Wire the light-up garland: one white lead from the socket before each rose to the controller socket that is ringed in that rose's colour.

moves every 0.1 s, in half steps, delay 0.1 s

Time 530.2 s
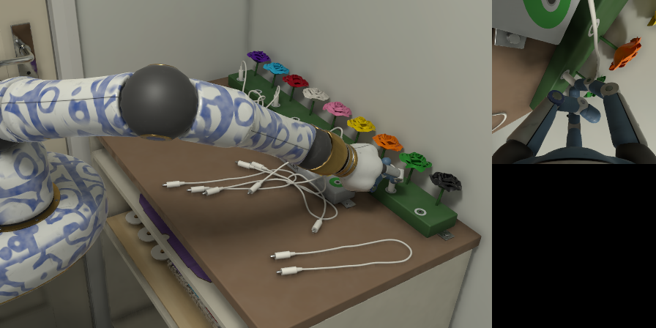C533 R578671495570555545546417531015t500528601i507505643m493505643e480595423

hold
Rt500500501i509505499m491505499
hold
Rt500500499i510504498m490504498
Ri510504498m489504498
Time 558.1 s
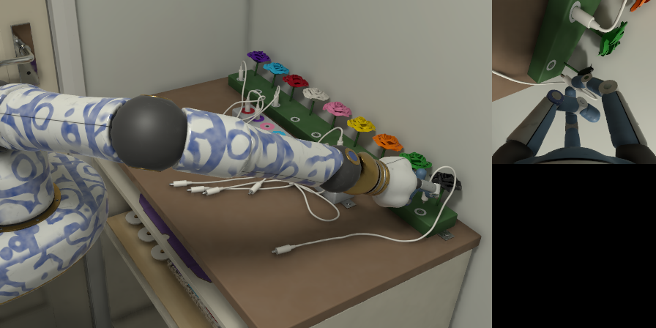C533 R590665478575547547540412525016t500528601i509499643m490499643e477601415

hold
hold
R496508502503500497500
R496514502506500492500
R497518500506500492500
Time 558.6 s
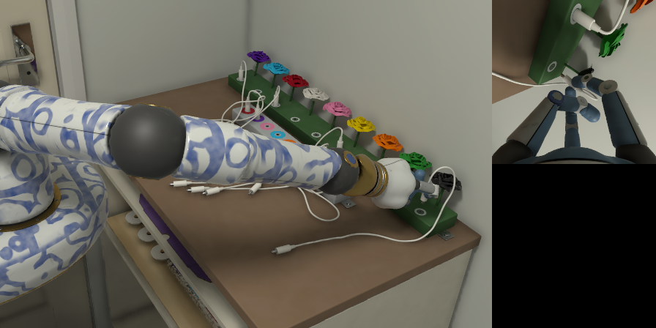C533 R589666479575546547539411524016t500528602i509499643m490499643e477603413

R498520499503500493500
R498520499
R500516500
R500512500
R500510500
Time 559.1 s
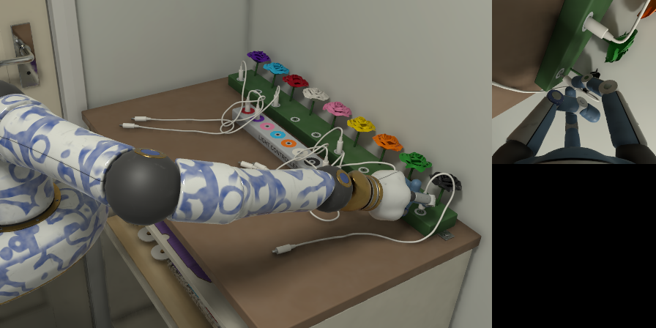C533 R589671479577542548535409522016t500528601i509499643m490499643e476617408

R498510499
R498512499
R498512499
R498514499
hold
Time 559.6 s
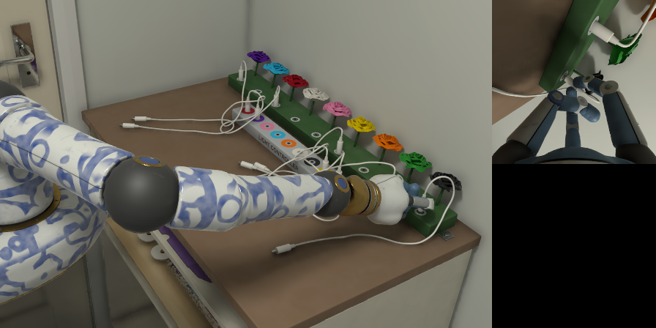C533 R589672478577541548535409521015t500528602i509501643m490501643e475619407

hold
hold
hold
Rt500500501i509505499m491505499
hold
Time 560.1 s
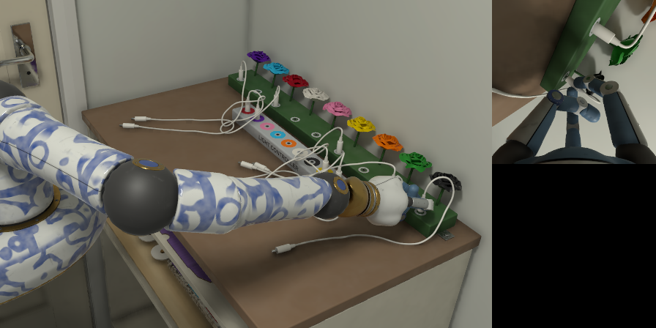C533 R588673478577541548535409521016t500528601i509503643m490502644e475620407

Ri509505499m491505499
Ri507505501m493505501
Rt500500499i501502503m499502503
Rt500500498i497500503m503501503
Rt500500499i496499503m504500503
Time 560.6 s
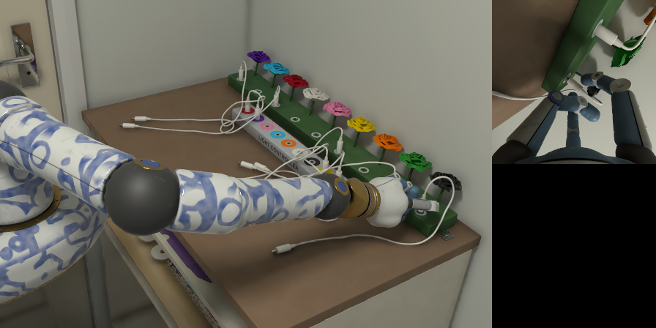C533 R589674478577541548535409522031t500528602i519509643m480509643e475620407

hold
Rt500500501i498500501m502500501
Rt500500501
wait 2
R499494502497500507500
R499488502491500514500
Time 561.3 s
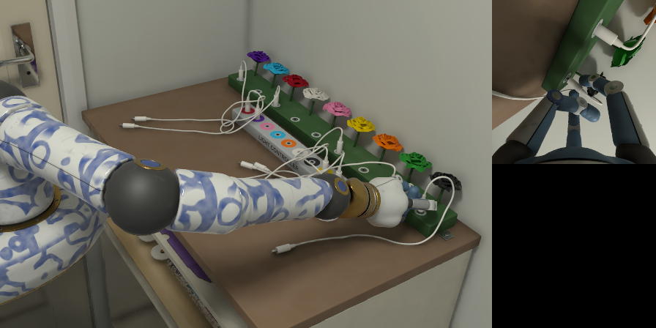C533 R589674478577541548535409522026t500528602i515509647m485509647e475620407

R499484502489500517500
R499484502489500517500
R497488503489500517500
R499482502489500514500e510402596
R501482498494502508500e504436568
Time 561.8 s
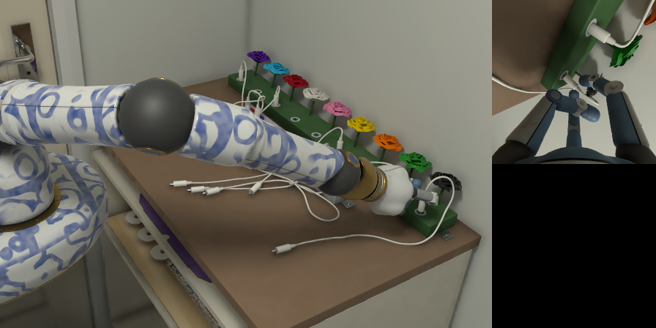C533 R588672478571555545547417529026t500528602i515509646m485509647e480595422

hold
hold
hold
hold
hold
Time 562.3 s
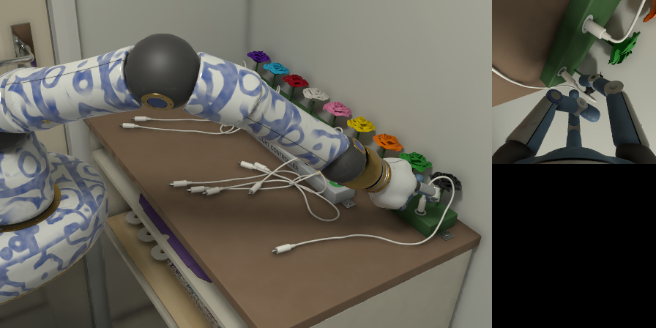C533 R588669478569559542550419530026t500528602i515509646m485509647e480587430

R497500497500498500500
R495500496
hold
hold
R500502500
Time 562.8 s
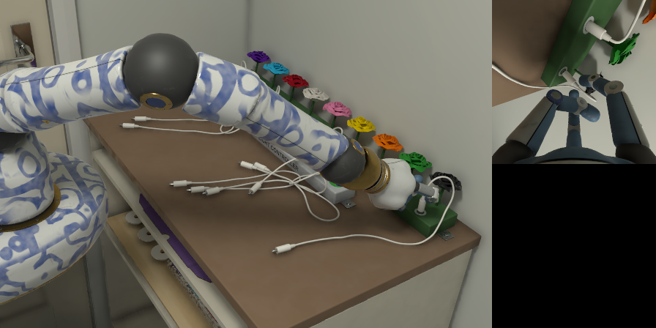C533 R588669477569559543550419531026t500528602i515509646m485509647e480587430

hold
Ri492495500m508495500
Ri481489488m519489488
Ri481489488m519489488
Ri483490487m518490486
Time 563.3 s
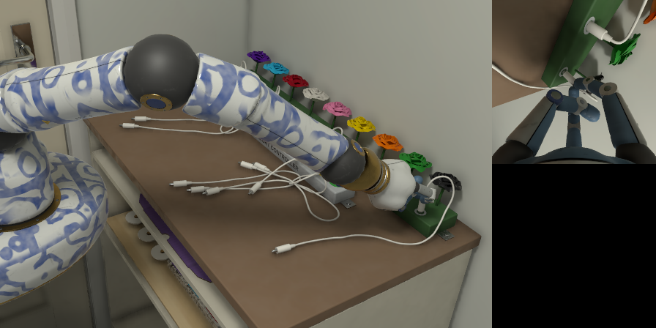C533 R588670478569559543550419531013t500528602i507503644m492503644e480587430

Ri481493486m519493486
Ri480494486m520494486
Rt500500499m520495486
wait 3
R502504501
R503504503
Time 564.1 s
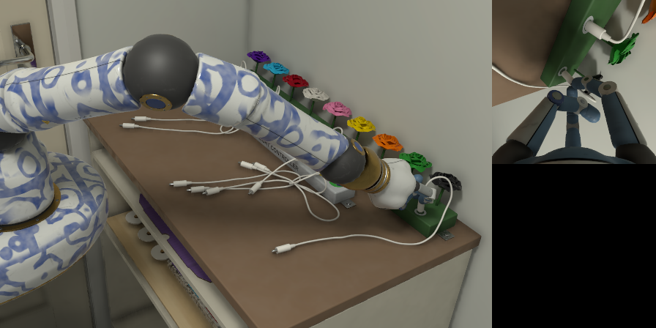C533 R588669478569558543550419531013t500528601i507500643m492501643e480587430

R503508503
R502512501
R502516501499500502500
R500518500
R500520500
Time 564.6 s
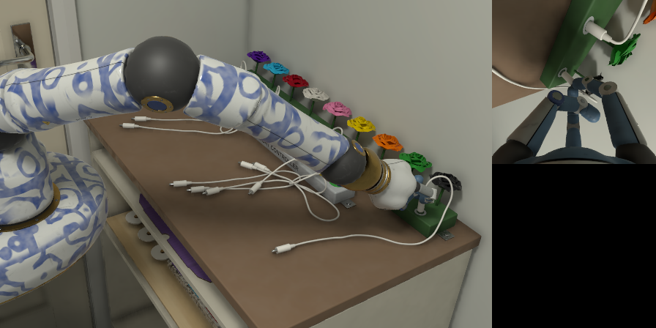C533 R588670478569558543549419531012t500528601i507502643m493502643e481588430

R500520500
R500520500
R500522500
R500522500
Rt500500501
